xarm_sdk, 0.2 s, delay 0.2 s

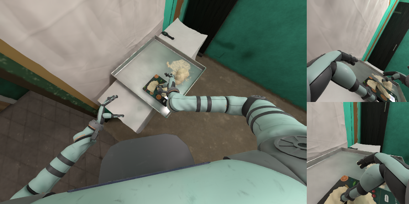R 509 -143 652, 58 46 -67, 71 -69 14, 77, tips 12 -6 104, 18 85 105, 4 84 106. L 376 104 691, 23 -96 -18, -96 -19 -20, 81, tips 13 10 103, 18 -89 104, 3 -89 105. Camera 198 -12 1212, 32 -10 -94, -16 -99 5
right.set_servo_cartesian([509.0, -142.6, 652.0, 168.0, -46.8, 54.3])
right.set_gripper_position(817)
right.move_thumb(12.5, -5.5, 104.4)
right.move_index(18.1, 84.9, 105.4)
right.move_middle(3.7, 84.0, 105.8)
left.set_servo_cartesian([375.7, 103.6, 691.5, -132.2, -74.1, -125.4])
left.set_gripper_position(850)
left.move_thumb(12.7, 10.3, 103.3)
left.move_index(17.8, -89.0, 104.3)
left.move_middle(3.4, -89.5, 105.3)

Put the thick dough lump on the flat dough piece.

right.set_servo_cartesian([530.9, -196.0, 657.2, 164.3, -46.4, 33.4])
right.set_gripper_position(850)
right.move_thumb(12.5, -9.1, 103.6)
right.move_index(18.0, 86.7, 105.3)
right.move_middle(3.7, 87.6, 105.5)
left.set_servo_cartesian([375.9, 103.7, 691.5, -132.3, -74.1, -125.4])
